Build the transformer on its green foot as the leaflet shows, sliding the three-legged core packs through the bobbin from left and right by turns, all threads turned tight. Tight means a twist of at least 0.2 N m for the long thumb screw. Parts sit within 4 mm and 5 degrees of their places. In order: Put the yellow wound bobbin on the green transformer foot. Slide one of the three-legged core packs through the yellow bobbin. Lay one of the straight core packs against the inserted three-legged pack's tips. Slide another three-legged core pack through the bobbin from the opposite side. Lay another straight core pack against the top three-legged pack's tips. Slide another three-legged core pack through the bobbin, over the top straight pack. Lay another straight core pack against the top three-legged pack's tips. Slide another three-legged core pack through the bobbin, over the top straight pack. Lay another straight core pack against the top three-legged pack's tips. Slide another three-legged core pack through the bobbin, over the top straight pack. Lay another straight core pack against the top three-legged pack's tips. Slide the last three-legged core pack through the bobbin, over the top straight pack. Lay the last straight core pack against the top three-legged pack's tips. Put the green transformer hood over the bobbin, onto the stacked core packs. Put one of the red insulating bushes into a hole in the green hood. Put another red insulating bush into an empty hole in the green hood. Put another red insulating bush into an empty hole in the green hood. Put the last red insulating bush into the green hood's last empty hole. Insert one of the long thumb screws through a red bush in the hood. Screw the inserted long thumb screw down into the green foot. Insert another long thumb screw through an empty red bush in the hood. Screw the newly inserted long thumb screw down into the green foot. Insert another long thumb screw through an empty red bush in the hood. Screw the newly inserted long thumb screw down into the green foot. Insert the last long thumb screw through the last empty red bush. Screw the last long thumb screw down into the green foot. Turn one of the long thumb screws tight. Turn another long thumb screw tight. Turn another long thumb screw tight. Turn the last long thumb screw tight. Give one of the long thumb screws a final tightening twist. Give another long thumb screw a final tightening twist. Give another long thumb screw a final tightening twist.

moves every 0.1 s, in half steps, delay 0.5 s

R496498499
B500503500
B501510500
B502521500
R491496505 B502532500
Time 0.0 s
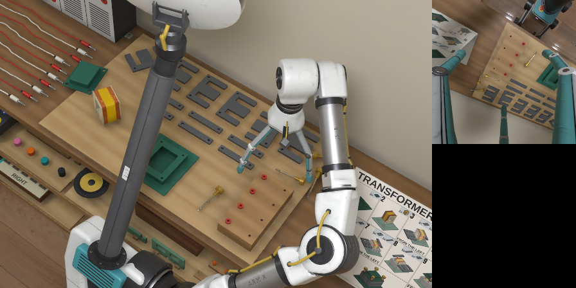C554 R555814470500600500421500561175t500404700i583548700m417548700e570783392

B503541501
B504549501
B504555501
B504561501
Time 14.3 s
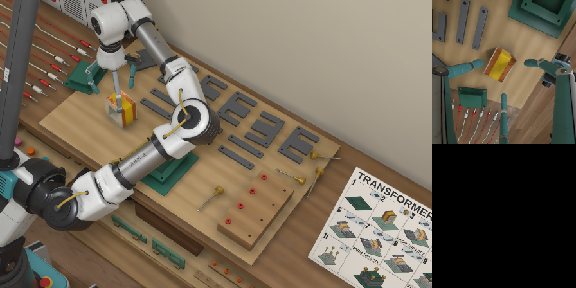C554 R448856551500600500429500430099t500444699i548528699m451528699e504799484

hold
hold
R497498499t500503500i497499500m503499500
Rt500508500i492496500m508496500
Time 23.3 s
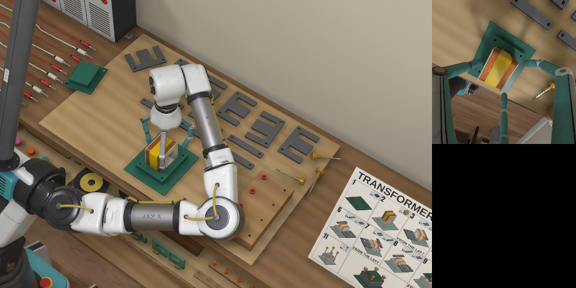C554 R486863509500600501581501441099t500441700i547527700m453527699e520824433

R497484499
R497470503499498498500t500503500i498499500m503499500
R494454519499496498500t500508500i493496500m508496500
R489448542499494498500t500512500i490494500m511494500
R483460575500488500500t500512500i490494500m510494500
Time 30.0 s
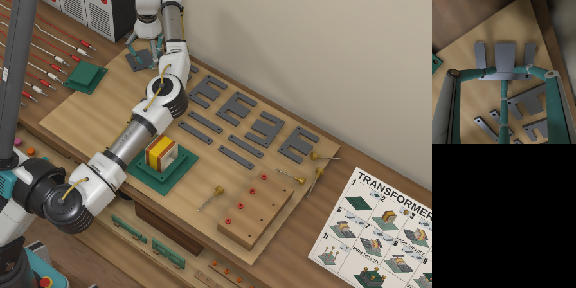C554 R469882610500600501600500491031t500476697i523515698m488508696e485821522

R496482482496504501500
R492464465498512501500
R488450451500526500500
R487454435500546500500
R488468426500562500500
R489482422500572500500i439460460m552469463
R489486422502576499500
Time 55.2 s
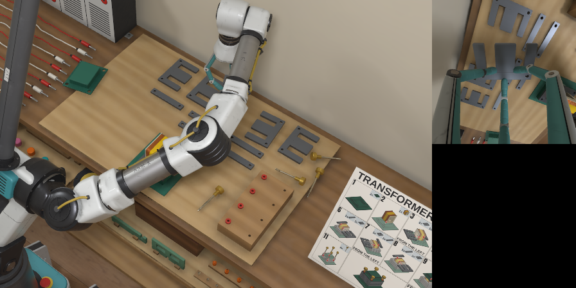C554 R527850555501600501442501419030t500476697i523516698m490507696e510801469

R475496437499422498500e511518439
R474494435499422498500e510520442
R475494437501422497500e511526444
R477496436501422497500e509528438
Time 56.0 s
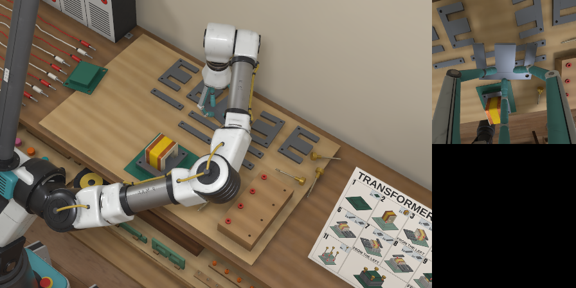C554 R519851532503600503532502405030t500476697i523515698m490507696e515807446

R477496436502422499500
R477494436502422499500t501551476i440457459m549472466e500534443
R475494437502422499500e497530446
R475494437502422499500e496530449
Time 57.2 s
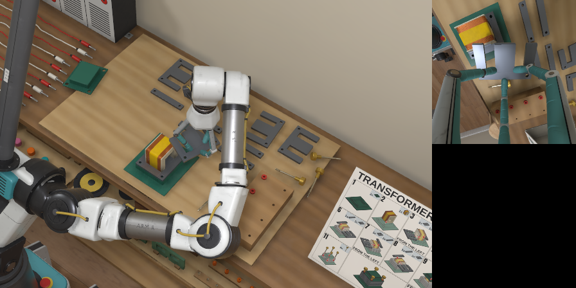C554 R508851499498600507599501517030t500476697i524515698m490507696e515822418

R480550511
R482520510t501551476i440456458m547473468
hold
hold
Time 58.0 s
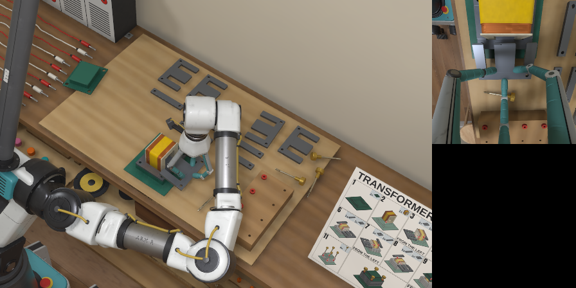C554 R504871495497600506591501541030t500476697i524515698m490507696e514833410

R494496500496500495500
R492498503492502490500e500482513
R489500506485502482500e508470529
R488502508482502479500
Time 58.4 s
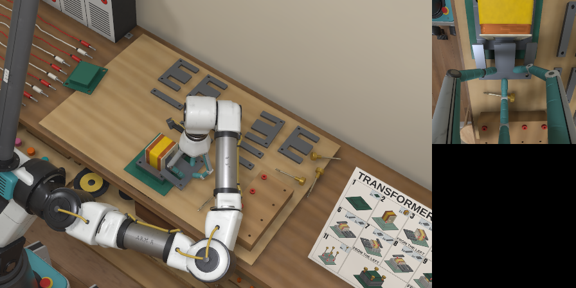C554 R504871496496600506591502541030t500476697i524515698m490507696e514833410

R486502509483502480500
R487500506489502487500t501551476i440456457m545474470
R487498506
R487498506t501551477m545475471
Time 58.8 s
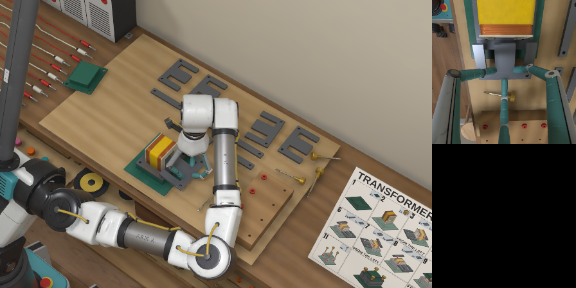C554 R504872496501600501592498540030t500476697i524515698m490507696e515830412

R487496506500500500500
R487496506
hold
hold
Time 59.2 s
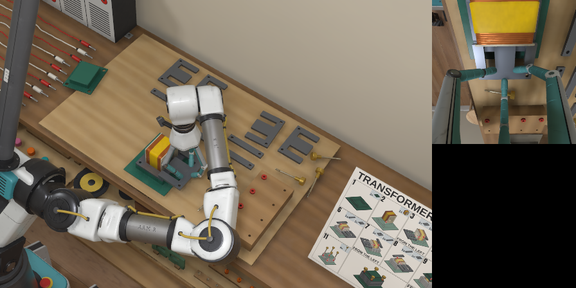C554 R503873496511599493592493539030t500476697i524515698m490507696e516825419

hold
hold
R491494503t501550477i440455457m544475472
R485494507
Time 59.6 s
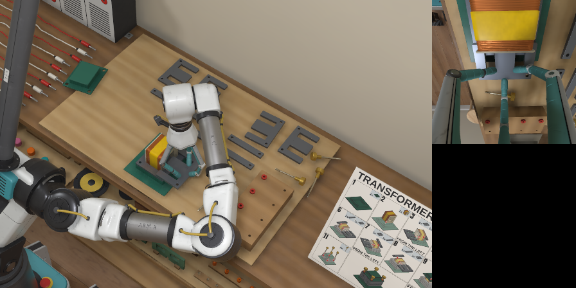C554 R501873498511599493592493540030t500476697i524515698m490507696e517825420

R475494515
R471494520499498498500
R474494517
R481498513497500497500t501539485i450466472m534481481
Rt500514496i482486494m512493495
R494498502499500498500t500499500i501500500m499500500
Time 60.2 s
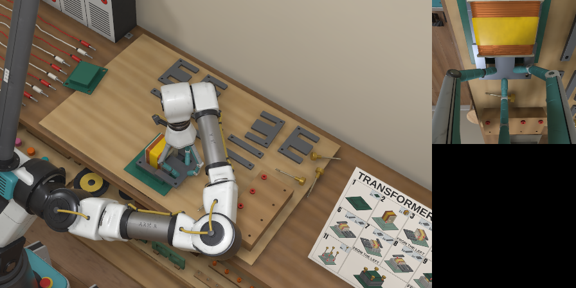C554 R499873499511599493592493539030t500476697i524515698m490507696e517824422

Rt500499500i502500500
Rt500498500i502500500m498501500
Rt500498500i502500500m498502500
Rt500497500i503500500m497502500
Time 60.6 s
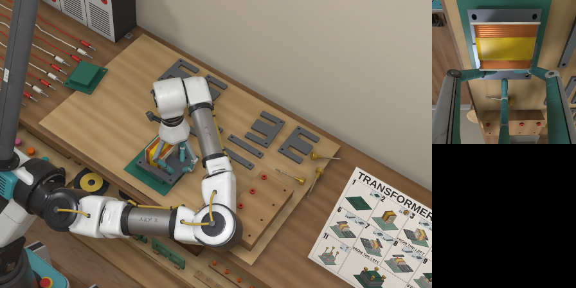C554 R496873501512599492591492540030t500476698i523516698m490507696e518822426

Ri503501500
Ri501501500
hold
R496496501
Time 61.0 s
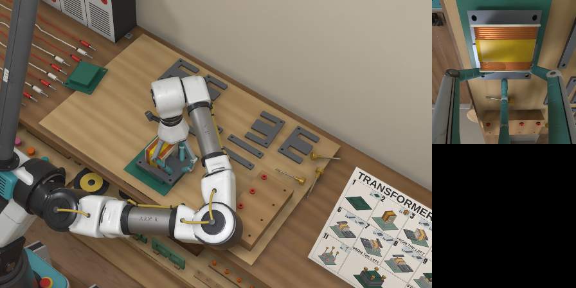C554 R496873501513599492591491540036t500472698i526517698m488508696e518821426

R496484501i500499500
R497472499t500498500i501500500m496502501
R506472494504500505500t500490501i507503501m483509502
R518480485508500510500t500485502i511506501m478512503
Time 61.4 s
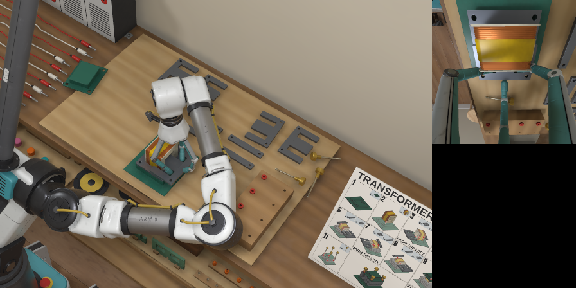C554 R496873501513599492591492540040t500471698i528518698m486509696e518822426

R546494466512500517500t500489501i509504501m482509502
R566504453513500521500i504502500
R558516458509500516500i501500500
R532524477m499501500
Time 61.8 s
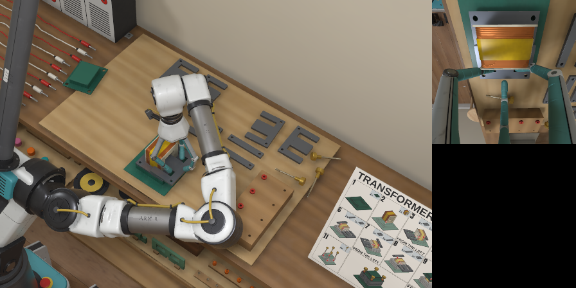C554 R496870501512599492591492540048t500467698i530518699m480512697e517821426

R506520494m499501500
hold
hold
hold
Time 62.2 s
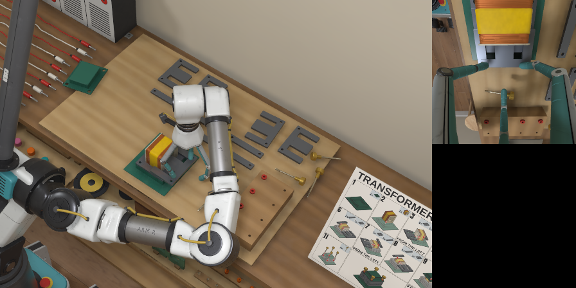C554 R505871495501600499592499540075t500456699i538522699m463521699e515830413

R498498501
hold
hold
R491498505501502502500
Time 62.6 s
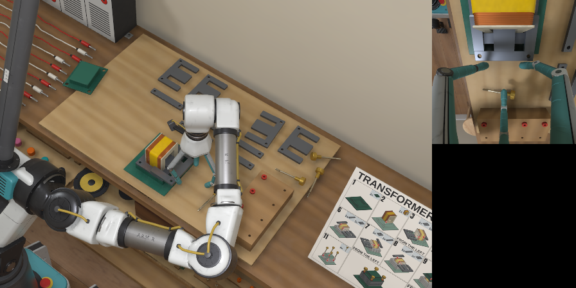C554 R506874494500600500592500540075t500456699i538522699m462522699e515832412

R484498509
R474498517e501490510
R467498522e503484516
R465498522
R470498518
R479498513t500499501
R486496509
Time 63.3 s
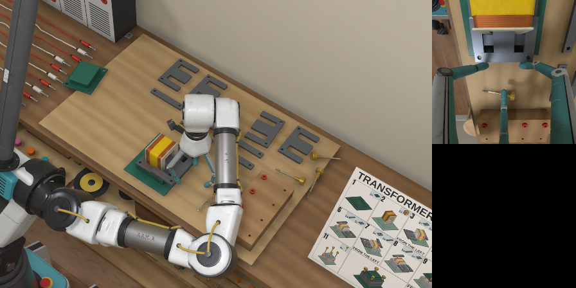C554 R505874495499600500592501539075t500456699i538523699m462522699e515831413

R491496505502500499500
Ri501499500
hold
hold
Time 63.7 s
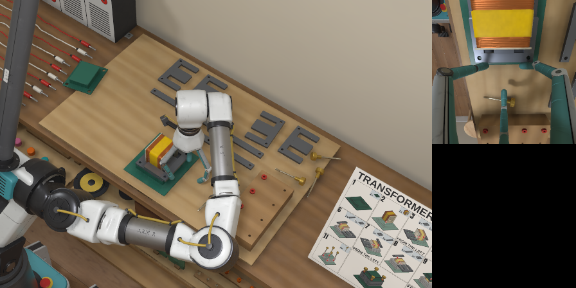C554 R500874499500600500592501539075t500456699i538523699m462522699e516828416

R503488497t500494499i506502500m495503500
R508474493t500486499i513506500m490506500
R509442503500504500500t500483499i516509500m486508500
R509412520502508499500t500484500i514509500m485508500
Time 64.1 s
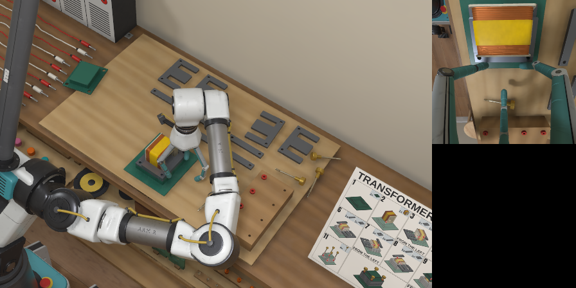C554 R499874500500600500592500539076t500456700i538522699m462522699e516828417

R511400551506516498500t500486500i513508500m485508500e503446552
R515410577508522497500t500485500i513508500m485508500e503440565
R520442603509530497500t500487500i511507500m488507500e504448577
R525470620511536496500e504458583
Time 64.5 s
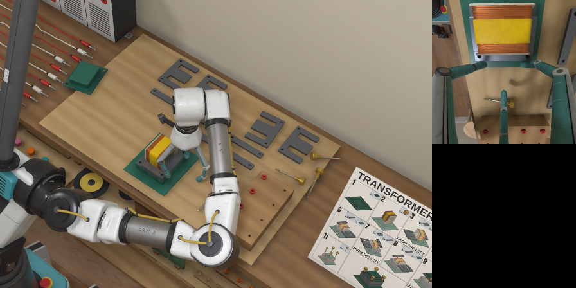C554 R500871499500600501592500539095t500445699i547526700m455526699e516827417

R528490628513540494500e503466585
R528500630515540493500e499468580
R525516625514538491500e499478580
R522538615512534492500
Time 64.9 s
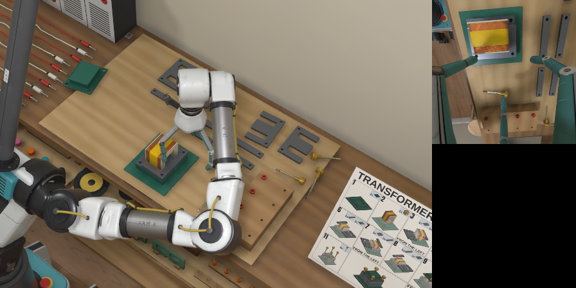C554 R503856509500600504595499530138t500424699i565537700m435537700e517817428

R518570591511528494500
R513590563507518496500
R507582534506510498500
R501560516
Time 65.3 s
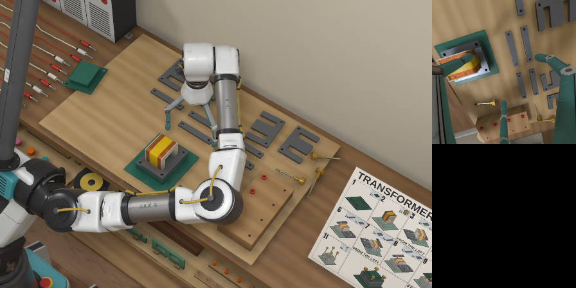C554 R509854531505599510600495507148t500419699i569540700m431540700e516811443

R497532505502502499500
hold
hold
hold
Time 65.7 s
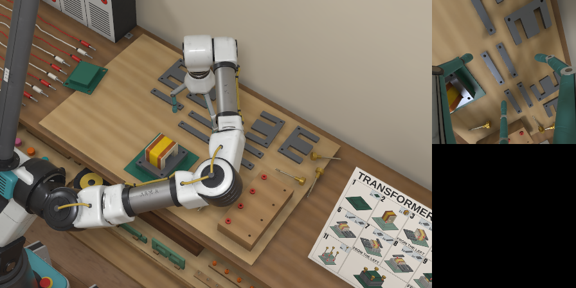C554 R512867547510599513599492491148t500419699i569540700m431540700e518814451

hold
R497504499
R497514499
R499524498502502499500e504506494
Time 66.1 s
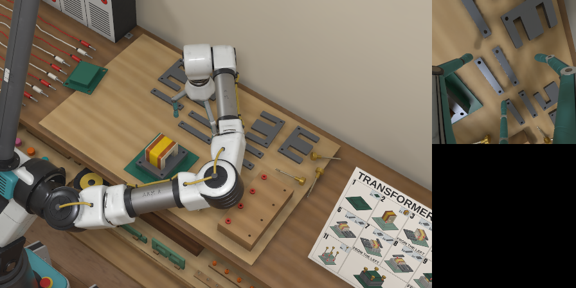C554 R513873548510599514599491489148t500419699i569540700m431540700e519816451

R499532498e503512491
R497528499
R497524499
R498514501
hold
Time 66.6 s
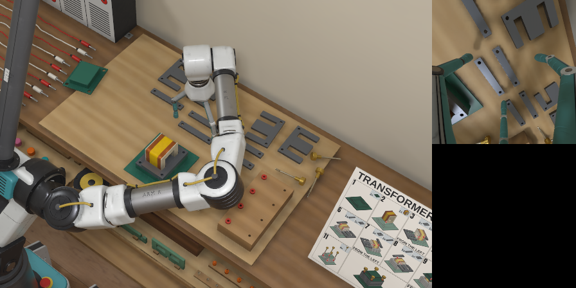C554 R513874548510599514599491489148t500419699i569540700m431540700e519816451

Rt500504500i498499500m503499500
Rt500509500i494496500m507496500
Rt500513500i490494500m511494500
Rt500506501i490494500m512493501
